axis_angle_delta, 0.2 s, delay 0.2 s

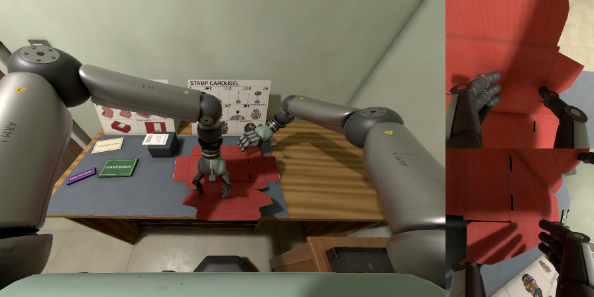R 624 -118 60, -27 71 -65, -22 61 76, 65, tips 0 -42 145, 23 41 147, 0 41 147, -23 41 147. L 382 35 104, -38 0 -93, -2 100 0, 65, tips 0 42 145, 23 -40 147, 0 -40 146, -23 -40 146. Base. Head 0 48. Camera 135 -1 609, 67 0 -75, 0 -100 0

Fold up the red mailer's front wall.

right position: -0.1 3.3 0.0; rotation: -0.05 0.16 0.99 0.4; gripper: 6.6; thumb: 0.0 -0.1 0.0; index: 0.0 0.0 0.0; middle: 0.0 0.0 0.0; ring: 0.0 0.0 0.0
left position: 1.6 0.1 1.2; gripper: 6.5; thumb: 0.0 0.0 0.0; index: 0.0 0.0 0.0; middle: 0.0 0.0 0.0; ring: 0.0 0.0 0.0
base: 0.0 0.0 0.0
